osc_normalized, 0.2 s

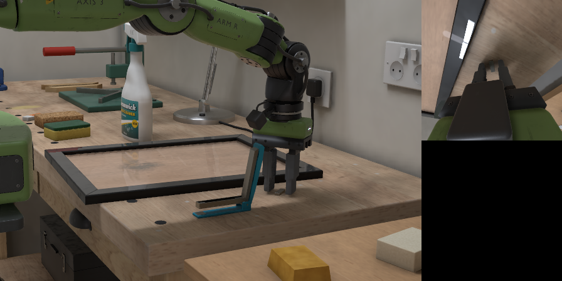R 587 31 16, 0 0 -100, 60 -80 0, 30. Camera -90 -973 369, 46 86 -22, 88 -47 2

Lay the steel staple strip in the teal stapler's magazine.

[-0.001, 0.001, -0.026, 0.000, 0.000, 0.000, 0.37]
